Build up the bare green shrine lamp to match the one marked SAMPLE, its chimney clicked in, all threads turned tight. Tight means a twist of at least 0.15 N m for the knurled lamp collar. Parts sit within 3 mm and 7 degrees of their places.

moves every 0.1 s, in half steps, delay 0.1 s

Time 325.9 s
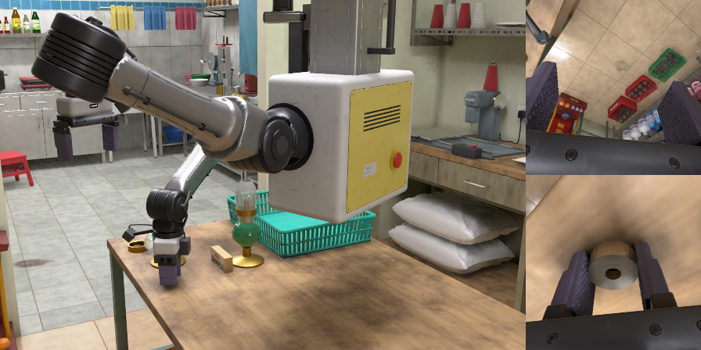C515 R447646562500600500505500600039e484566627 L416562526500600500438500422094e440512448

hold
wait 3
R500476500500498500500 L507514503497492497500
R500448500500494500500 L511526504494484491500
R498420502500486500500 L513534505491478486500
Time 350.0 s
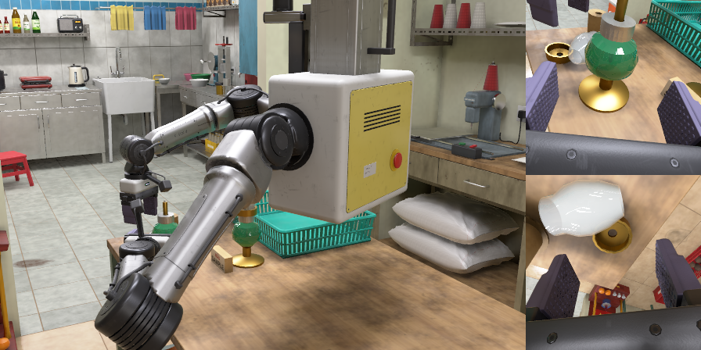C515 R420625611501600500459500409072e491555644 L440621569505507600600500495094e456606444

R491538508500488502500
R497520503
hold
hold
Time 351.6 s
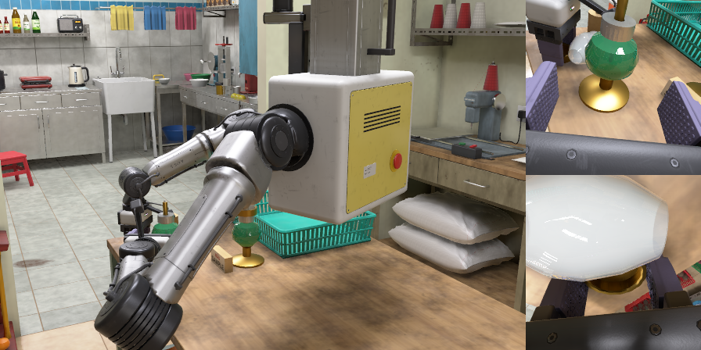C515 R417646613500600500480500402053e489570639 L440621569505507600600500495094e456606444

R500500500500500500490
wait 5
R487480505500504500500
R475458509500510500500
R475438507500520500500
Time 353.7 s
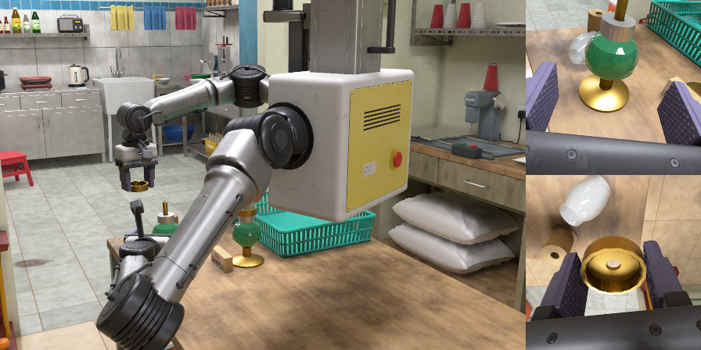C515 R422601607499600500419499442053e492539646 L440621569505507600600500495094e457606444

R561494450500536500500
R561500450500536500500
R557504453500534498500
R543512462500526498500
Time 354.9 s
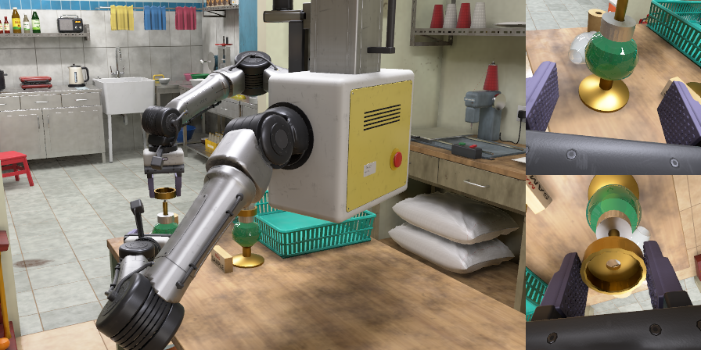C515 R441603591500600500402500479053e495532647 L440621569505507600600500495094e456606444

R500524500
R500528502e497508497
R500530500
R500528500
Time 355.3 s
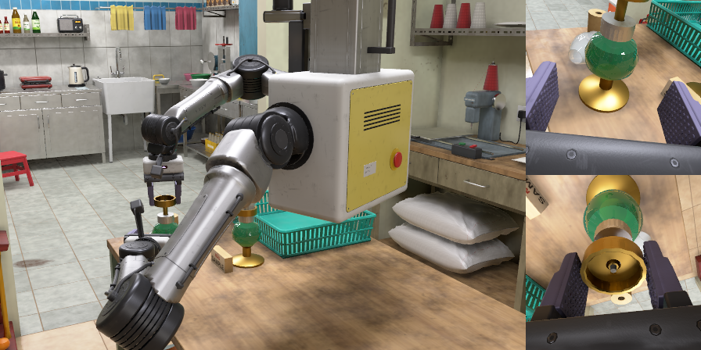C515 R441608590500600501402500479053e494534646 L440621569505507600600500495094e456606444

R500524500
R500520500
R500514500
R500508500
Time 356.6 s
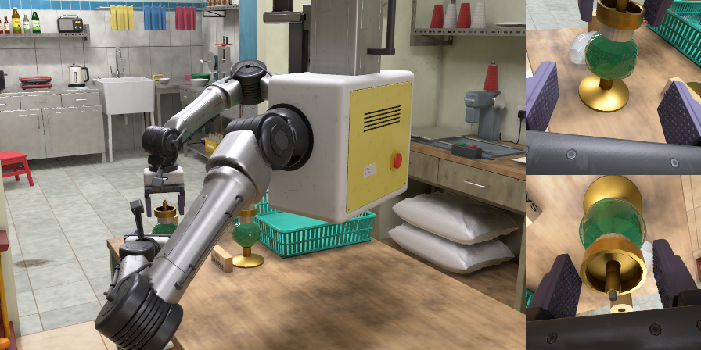C515 R441614590500600500402500479068e493537646 L440621569505507600600500495094e456606444

R500464500
R494448510501506496500
R485446524501516494500
R475460538500524492510
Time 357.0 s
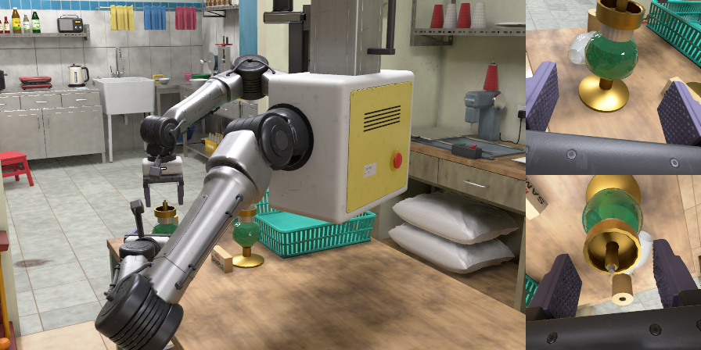C515 R440606592502600501402502482068e494534646 L440621569505507600600500495094e456606444

R470484551500526490500
R467506556500526490500
R467518554500526490500
R466526552500526490500
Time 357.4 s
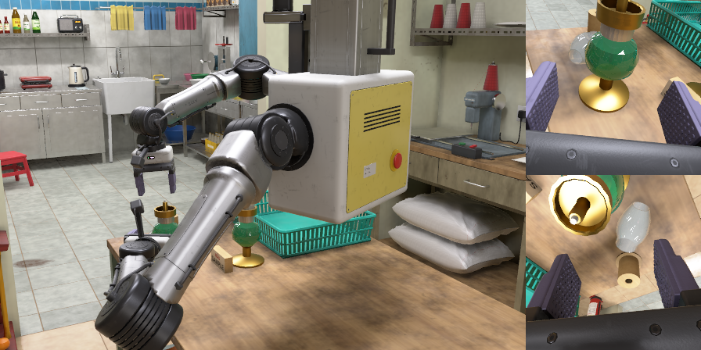C515 R434604602509600500400509500074e494534647 L440621569505507600600500495094e456606444

R468532550500526492500
R474540542500526492500
R480552531500526490500
R488562519498526490500
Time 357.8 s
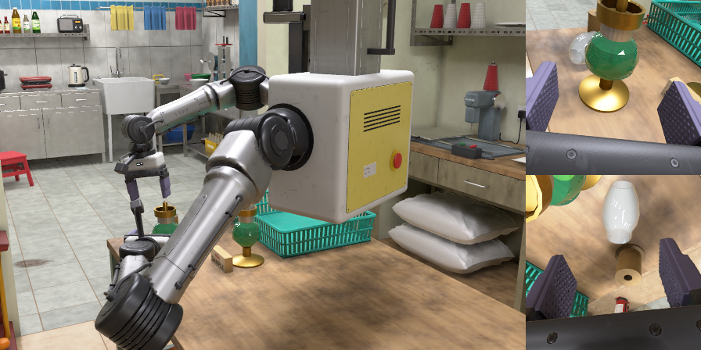C515 R428611612515599497403516519078e492541646 L440621569505507600600500495094e456606444

R498564509496526493500
R505560503499522494500
R508550498499514496500
R505534497500506498500
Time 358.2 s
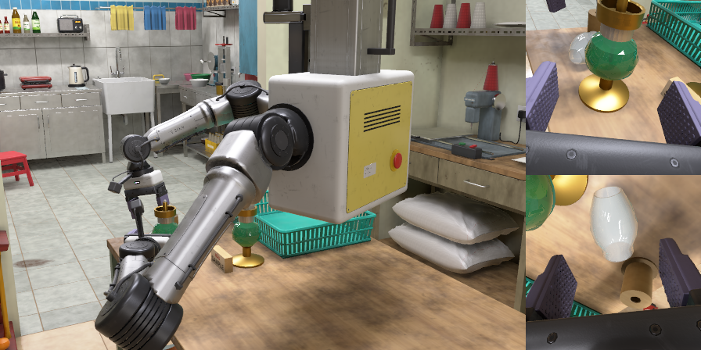C515 R428624614521598492409522535078e491551644 L440621569505507600600500495094e456606444

hold
R500504500
hold
hold
R505518497
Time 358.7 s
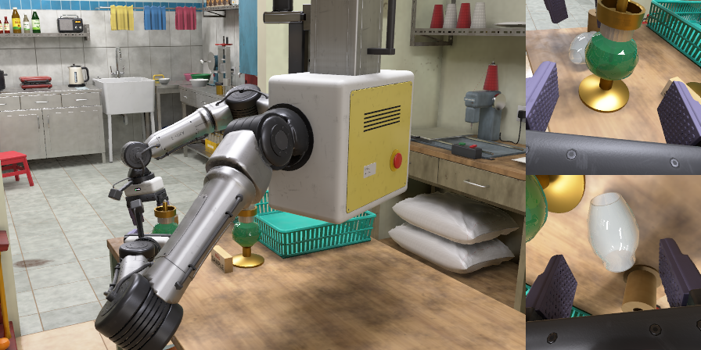C515 R428627614521597492410522537078e490554644 L440621569505507600600500495094e456606444

R509536496
R511548496
R511550496
R509546496
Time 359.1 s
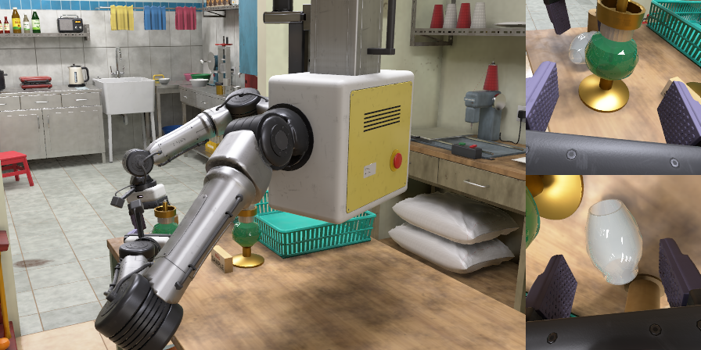C515 R429634613521597492410522537078e490558644 L440621569505507600600500495094e456606444

R507538496500498500460
R505528497500498500460
R504520499500500500460
R502512500500500500460
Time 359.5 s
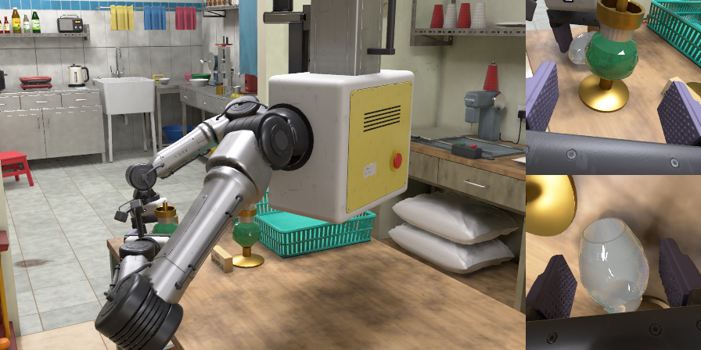C515 R431642612521597492409523536076e490563643 L440621569505507600600500495094e456606444

R502504500500500500460
R500500500500500500460
R500500500500500500490
R500500500500500500490
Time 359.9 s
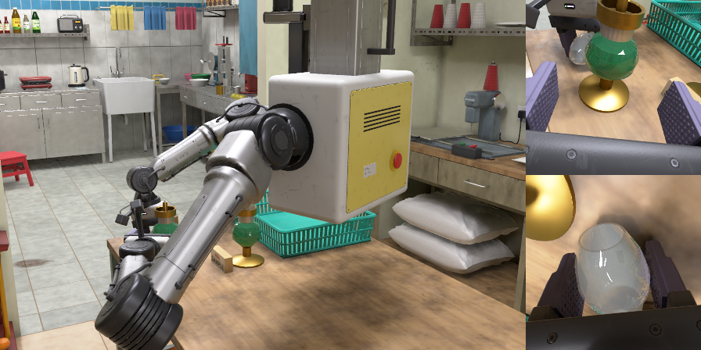C515 R432643612521597492409523536057e490564643 L440621569505507600600500495094e456606444

R500500500500500500490
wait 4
R494476501497502503500
R490456502491504506500
R488448501484506510500
R489454498476508513500
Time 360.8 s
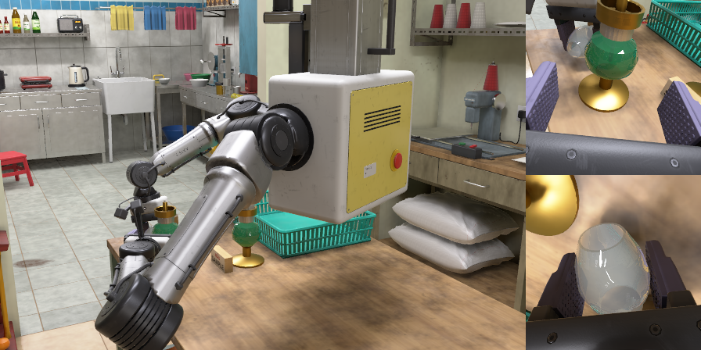C515 R430639612519598489409522536056e491561645 L440621568505507600600500495094e456606444

R491454496473510516500
R493454495471512518500
R493454495471512518500
R493454495473510518500
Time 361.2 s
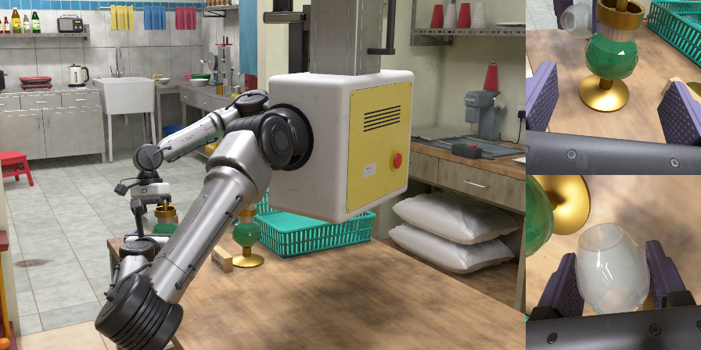C515 R428629611506595470410518539056e497558654 L440621569505507600600500495094e456606444

R494454493474510520500
R496452493474512520500
R497454495474512520500
R496454493474512520500
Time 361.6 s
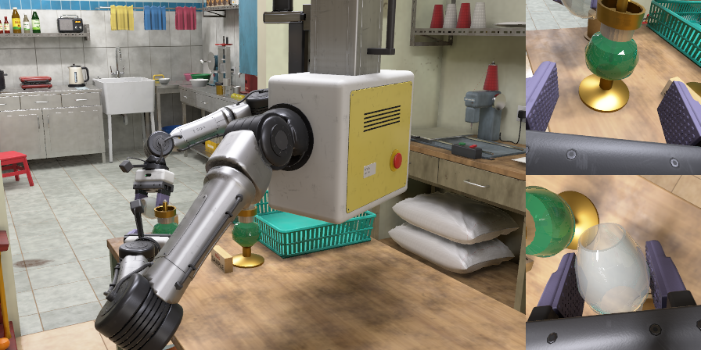C515 R427619610490588453411513543056e505558663 L440621568505507600600500495094e456606444

R498452492474512520500
R500452490474514520500
R502454489474514522500
R505456485474512522500
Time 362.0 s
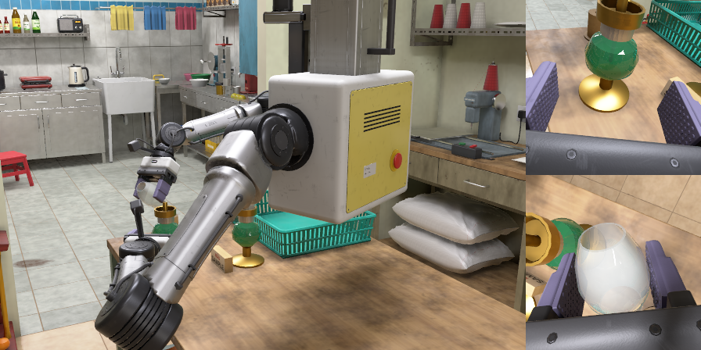C515 R427609608472574439414509550056e512560671 L440621569505507600600500495094e456606444

R508456482476512522500
R509458478476514522500
R513462475476514522500
R516468472476514522500
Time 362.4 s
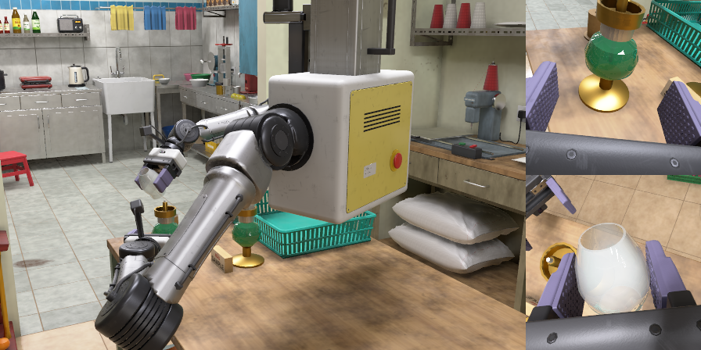C515 R428600605455557431418504557056e520563676 L440621569505507600600500495094e456606444

R518472468476514523500
R519478465476514523500
R521482465476514523500e508482507
R523482464476512523500e497454503
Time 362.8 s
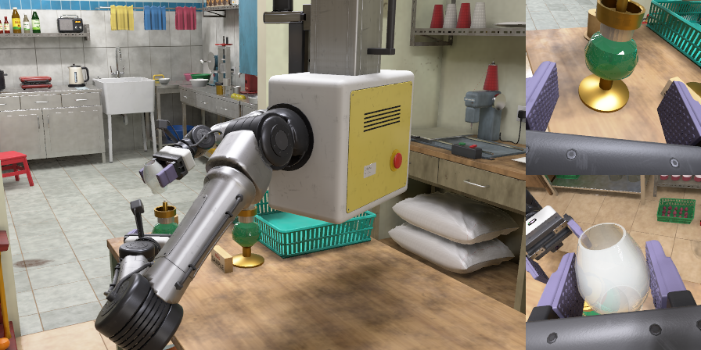C515 R432594598440536429424502565056e525564679 L440621569505507600600500495094e456606444

R523484466478512523500e489456498
R523488466480512523500e489484494
R517502474485512517500e493512495
R514514479490508510500e492524493
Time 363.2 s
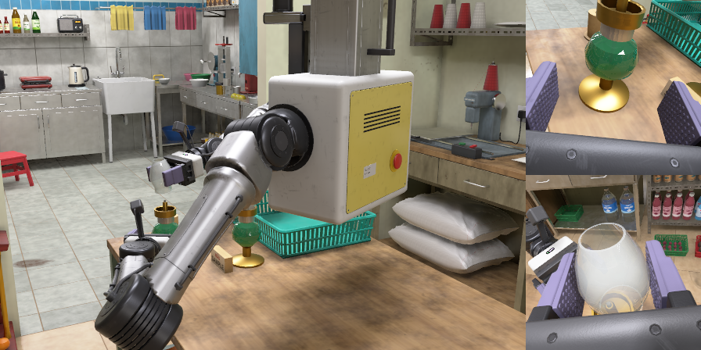C515 R437590591429514431430500571056e523557679 L440621569505507600600500495094e456607444

R508512488495504505500e495518495
Re497508497
hold
hold
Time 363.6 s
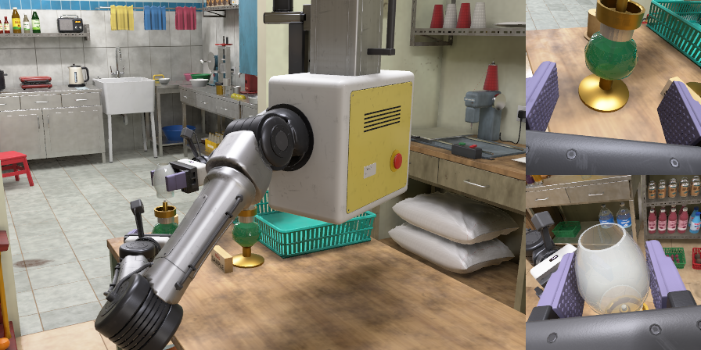C515 R438592588426507433433500574056e522561678 L440621568505507600600500495094e456606444

R498510500
R498522500e502520500
R498530500e502528498
R500534500e501532496
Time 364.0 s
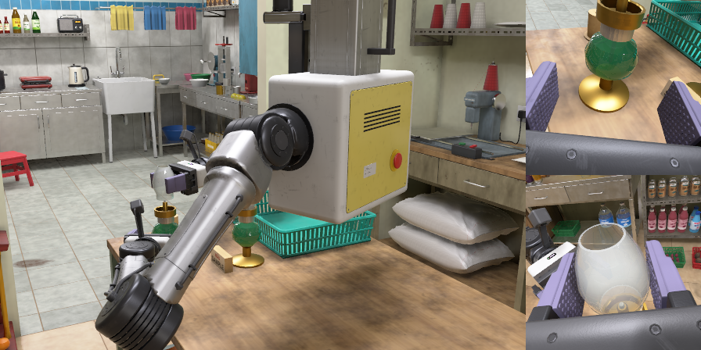C515 R438595588426507433433500574056e522563677 L440621569505507600600500495094e456607444

R500534500e503532497
R500528500e503528497
R500522500e501522496
R500520500e501520496
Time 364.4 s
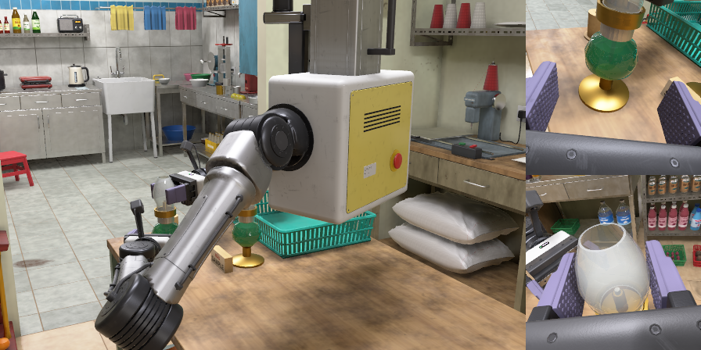C515 R438601588426507433433500574056e523569677 L440621569505507600600500495094e456607444

R500516500e501518496
R500516500e502514498
R500520500e502514498
R500522500e499512496
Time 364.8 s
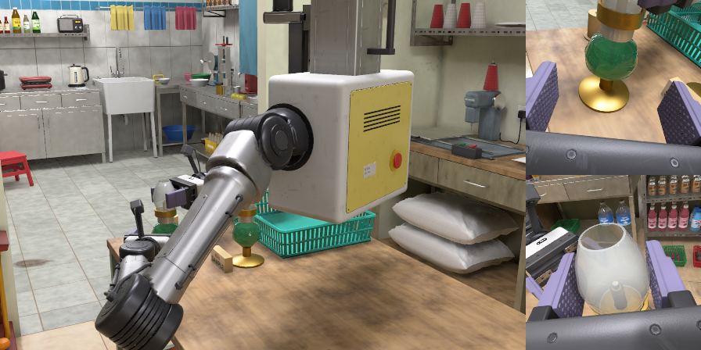C515 R438603588426506433433499574056e523572676 L440621569505507600600500495094e456607444

R500522500502500498500e497506497
R500520500
R500514500
R500506500
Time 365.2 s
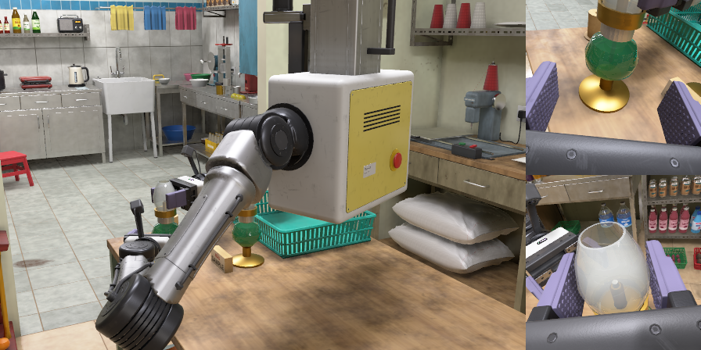C515 R438603588426505433432499574057e523573676 L440621569505507600600500495094e456607444

R500498500
R500492500
hold
hold
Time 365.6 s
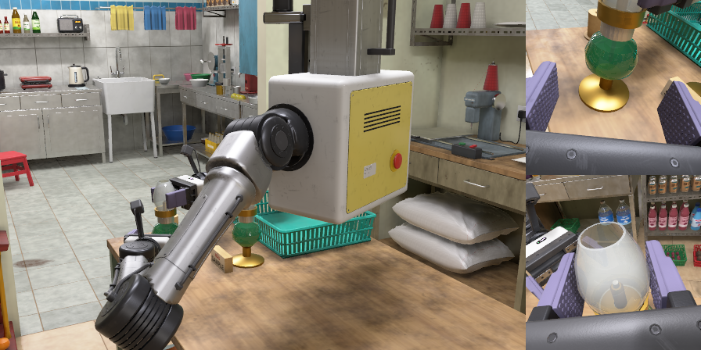C515 R438603588426507433433500574056e523571677 L440621568505507600600500495094e456607444

R500498500
hold
hold
R498504500
R498508500500500500520
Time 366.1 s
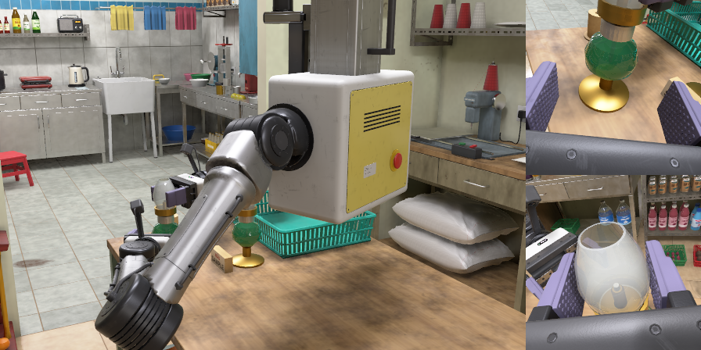C515 R438602588426507433433500574056e523571677 L440621569505507600600500495094e456606444

R500506500
hold
hold
hold
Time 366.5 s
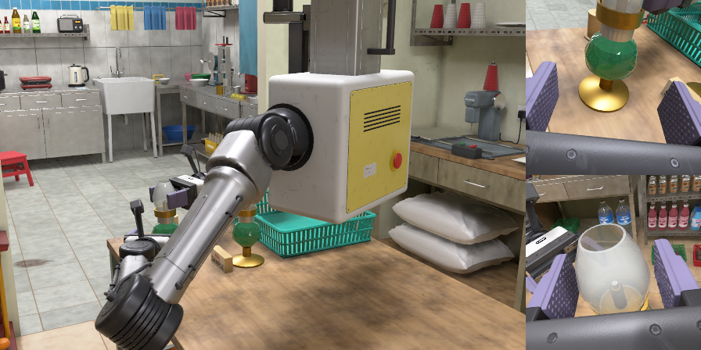C515 R438603588426507433433500574074e523572676 L440621569505507600600500495094e456606444

hold
R503500503
R520498518e524494517
R541492536e548492531
R558478553e572488542
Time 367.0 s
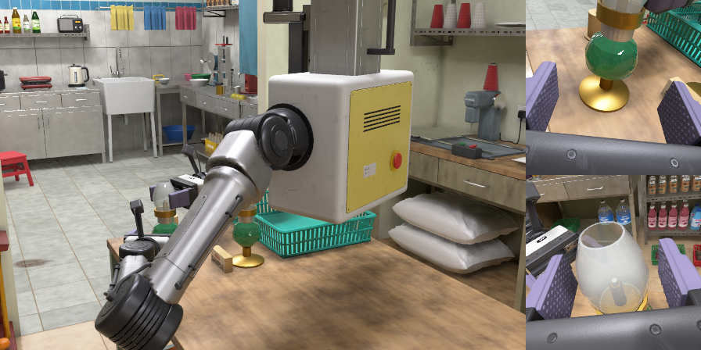C515 R439603589426507433433500574076e525572678 L440621568505507600600500495094e456607444

R564460560e588480547
R562440558e587462543
R554428550e581456536
R546416541e576454529
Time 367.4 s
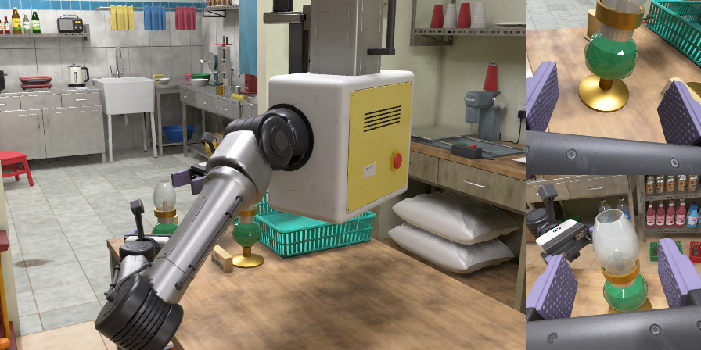C515 R452596601426507433433500574076e542567687 L440621569505507600600500495094e456607444

R538414535e570466522
R530426526e558484514
R522446518e545500509
R512470508
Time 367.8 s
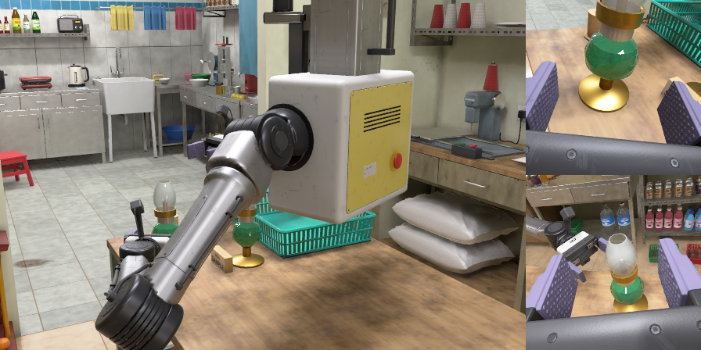C515 R461579609426507433433500574076e556559691 L440621569505507600600500495094e456607444

hold
hold
hold
hold
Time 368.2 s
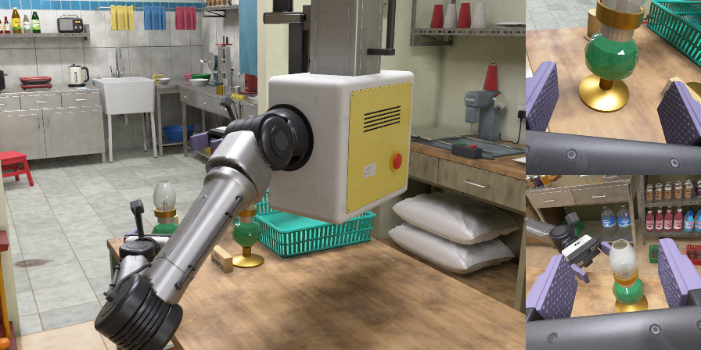C515 R462575610426507433433500574076e559559692 L440621569505507600600500495094e456607444

hold
hold
hold
hold
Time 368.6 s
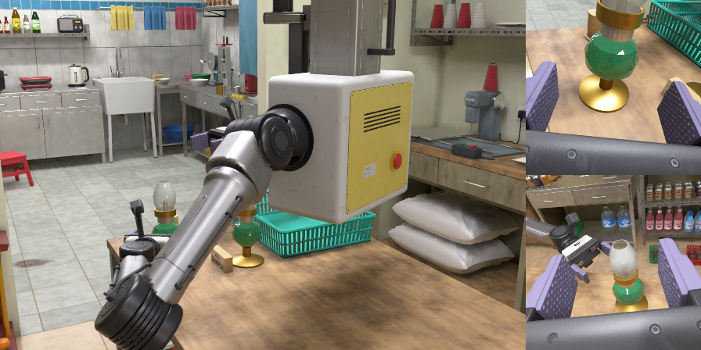C515 R462575610426507433433500574076e559560692 L440621569505507600600500495094e456607444

hold
hold
hold
hold
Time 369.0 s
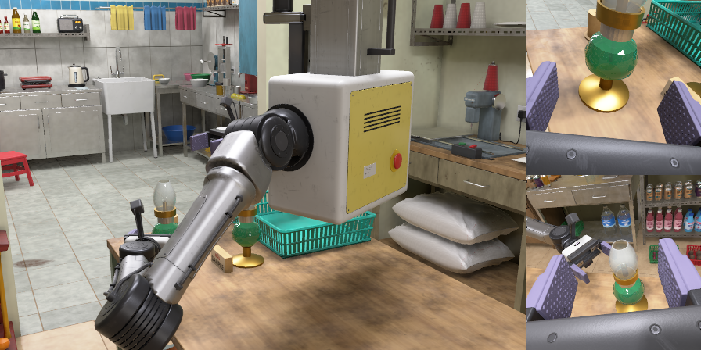C515 R462575610426507433433500574076e559560692 L440621569505507600600500495094e456607444

done
